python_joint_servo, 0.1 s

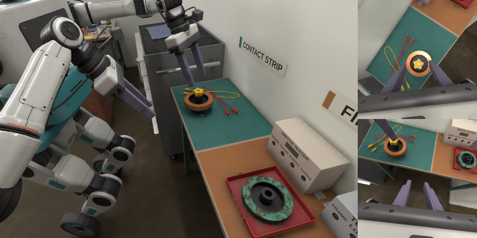R joints 62 44 -50 136 -119 100 53, 431 -132 857, 48 20 -85, 38 -92 0, 39. L joints 90 24 -80 88 -103 88 -145, 565 71 849, 30 -9 -95, -47 -88 -7, 70. Torso joints 214. Base. Camera 583 -552 1176, -12 76 -64, 99 9 -7
right.servo_j([1.079, 0.774, -0.877, 2.373, -2.071, 1.745, 0.918])
right.gripper.move(0.039)
left.servo_j([1.574, 0.422, -1.399, 1.538, -1.805, 1.529, -2.535])
left.gripper.move(0.070)
torso.move(0.214)
base.move(0.000, 0.000, 0.000)

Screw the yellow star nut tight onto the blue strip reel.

left.servo_j([1.572, 0.499, -1.396, 1.706, -1.900, 1.469, -2.440])
